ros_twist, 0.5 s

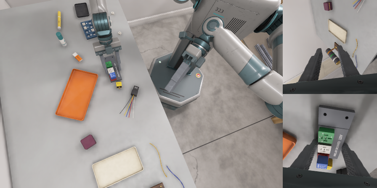R 431 -453 868, 36 30 -88, -62 78 0, 63. L 534 -159 1113, 84 -25 -49, -40 32 -86, 40. Camera 799 -249 1701, -33 -1 -95, -32 94 10

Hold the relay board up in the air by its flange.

right_twist: {linear: {x: 0.001, y: 0.002, z: 0.053}, angular: {x: 0.00, y: 0.00, z: -0.01}}
right_gripper: {position: 0.053}
left_twist: {linear: {x: 0.000, y: 0.000, z: 0.000}, angular: {x: 0.00, y: 0.00, z: 0.00}}
left_gripper: {position: 0.040}
